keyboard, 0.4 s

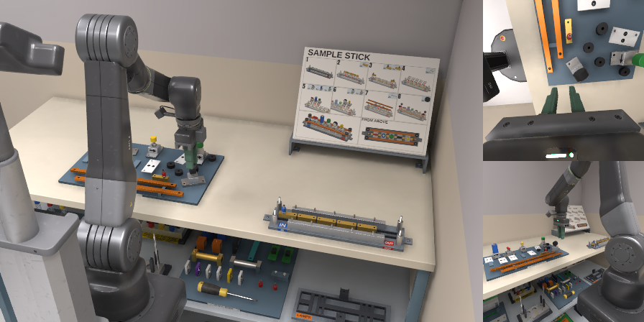R -151 816 1268, 0 100 0, 27 0 96, 22. Base. Camera 933, -1 54 84, 100 1 0

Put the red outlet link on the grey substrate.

> a80 f14 w40
